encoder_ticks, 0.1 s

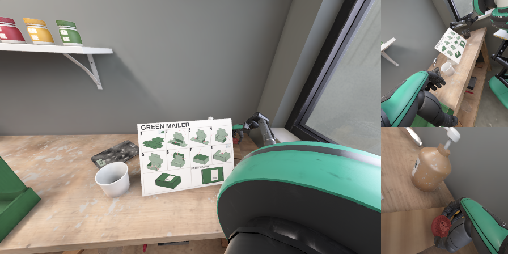R joints 11 58 45 43 59 -73 -56, 315 -781 43, 0 -1 -100, 99 -16 0, 48, tips 15 14 125, 21 76 126, 4 77 125, -12 70 121, -28 71 109. L joints 84 56 -49 72 119 -104 -55, 479 298 332, -7 -14 -99, -10 99 -14, 76, tips 15 -1 125, 21 -92 126, 4 -92 125, -13 -93 122, -28 -94 108. Torso joints 323. Base. Head -48 28. Camera 85 -68 525, 57 -65 -50, -74 -67 4
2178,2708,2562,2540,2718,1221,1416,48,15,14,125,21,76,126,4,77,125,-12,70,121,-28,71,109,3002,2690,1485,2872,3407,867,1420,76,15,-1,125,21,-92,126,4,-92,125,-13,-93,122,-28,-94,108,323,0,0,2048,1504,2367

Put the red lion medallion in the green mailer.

2155,2740,2586,2583,2732,1170,1456,33,16,36,121,20,64,123,5,68,123,-12,70,121,-28,71,109,3002,2691,1485,2872,3407,867,1420,76,15,-1,125,21,-92,126,4,-92,125,-13,-93,122,-28,-93,108,323,0,0,2048,1504,2368
